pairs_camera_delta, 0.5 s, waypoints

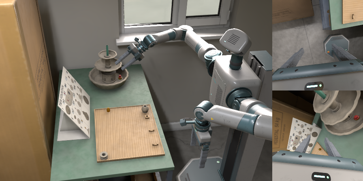R -109 -169 2121, -77 62 17, 52 45 72, 64. L 285 297 1460, 0 82 58, -12 -57 81, 128. Base. Camera 1321, 0 -82 -58

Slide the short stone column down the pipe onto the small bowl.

R: position x=-18 y=+153 z=-139 rotation rx=+17.9 ry=-13.9 rz=-15.6 | L: position x=+0 y=+0 z=+0 rotation rx=+0.1 ry=+0.0 rz=+0.1 | base forward=+0 left=+0 turn_left=+0.0
